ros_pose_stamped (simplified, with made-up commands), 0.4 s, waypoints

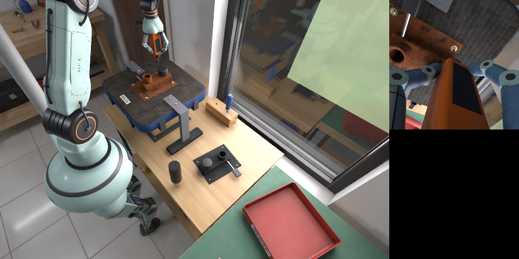R 469 217 382, 0 -1 -100, 100 -1 0, 41, tips 0 -26 145, 26 15 146, -26 14 146. Base. Camera 12 -586 916, 40 46 -79, 75 -66 0
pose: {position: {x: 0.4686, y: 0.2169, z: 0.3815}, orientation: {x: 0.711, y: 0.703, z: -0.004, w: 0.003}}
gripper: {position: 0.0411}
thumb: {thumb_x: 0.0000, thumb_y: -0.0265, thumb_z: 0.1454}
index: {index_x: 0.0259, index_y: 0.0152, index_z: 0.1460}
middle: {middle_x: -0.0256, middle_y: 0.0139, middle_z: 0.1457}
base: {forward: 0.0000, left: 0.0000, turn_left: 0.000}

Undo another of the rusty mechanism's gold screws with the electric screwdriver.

pose: {position: {x: 0.4680, y: 0.2169, z: 0.3994}, orientation: {x: 0.711, y: 0.704, z: -0.007, w: 0.002}}
gripper: {position: 0.0265}
thumb: {thumb_x: 0.0000, thumb_y: -0.0022, thumb_z: 0.1342}
index: {index_x: -0.0069, index_y: -0.0040, index_z: 0.1271}
middle: {middle_x: 0.0060, middle_y: -0.0041, middle_z: 0.1275}
base: {forward: 0.0000, left: -0.0001, turn_left: 0.000}
